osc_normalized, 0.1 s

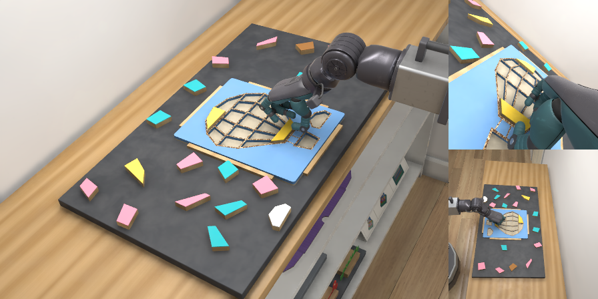R 710 -52 49, 1 1 -100, 99 -16 1, 14, tips 17 24 104, 17 71 105, 6 36 87, -9 31 78, -18 32 70. Base. Camera 404 806 830, 35 -65 -68, -91 -40 -8

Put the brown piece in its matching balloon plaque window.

[0.026, -0.136, 0.015, -0.008, -0.006, -0.098, 0.67, 0.000, 0.000, 0.000, 0.000, 0.000, 0.000, 0.000, 0.000, 0.000, 0.000, 0.000, 0.000, 0.000, 0.000, 0.000, 0.000, 0.000, 0.000]
